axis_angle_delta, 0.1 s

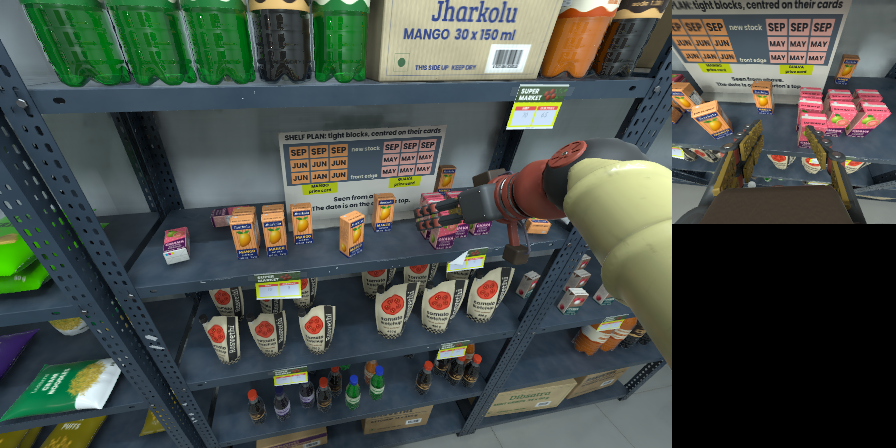R 496 -116 117, 79 7 -61, 11 -99 2, 68. Base. Head -10 32. Camera 60 175 397, 83 -15 -53, -17 -98 0

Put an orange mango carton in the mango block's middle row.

position: 0.5 4.9 0.2; rotation: -0.03 0.27 0.96 7.9
base: 0.0 0.0 0.0
head: -0.1 0.1
